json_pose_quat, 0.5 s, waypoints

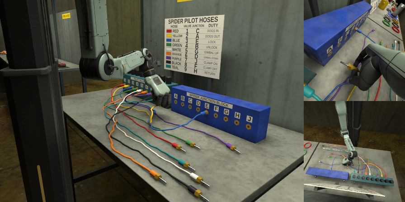R 383 227 56, 5 25 -97, 45 -87 -20, 2, tips 22 41 129, 24 70 131, 8 54 76, -14 51 67. Base. Camera 69 -822 415, 24 93 -29, 97 -25 0
{"arm": {"position": [0.383, 0.227, 0.056], "rotation": [0.118, -0.965, -0.228, -0.053], "gripper": 0.002, "thumb": [0.022, 0.041, 0.129], "index": [0.024, 0.070, 0.131], "middle": [0.008, 0.054, 0.076], "ring": [-0.014, 0.051, 0.067]}, "base": [0.000, 0.000, 0.000]}

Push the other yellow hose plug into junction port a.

{"arm": {"position": [0.394, 0.233, 0.055], "rotation": [0.124, -0.966, -0.217, -0.073], "gripper": 0.000, "thumb": [0.025, 0.050, 0.124], "index": [0.025, 0.062, 0.127], "middle": [0.008, 0.053, 0.076]}}
